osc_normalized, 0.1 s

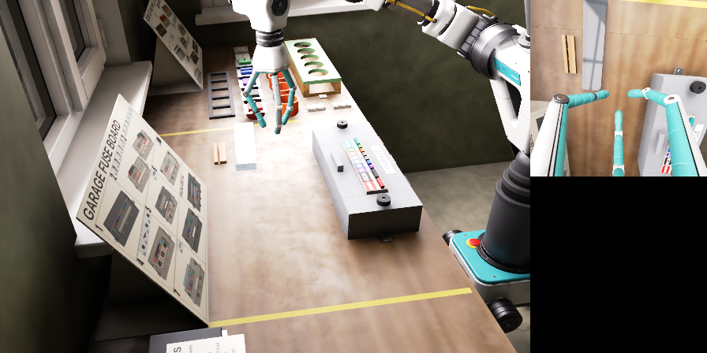R 711 -18 116, 0 1 -100, -90 43 1, 43, tips 0 -28 199, 24 13 199, -24 14 199. Base. Camera 818 1018 666, -6 -83 -56, -99 11 -6

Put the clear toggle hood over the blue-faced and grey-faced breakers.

[0.072, -0.120, -0.023, -0.001, -0.009, 0.121, 0.51, 0.000, 0.000, 0.000, 0.000, 0.000, 0.000, 0.000, 0.000, 0.000, 0.000, 0.000, 0.000]
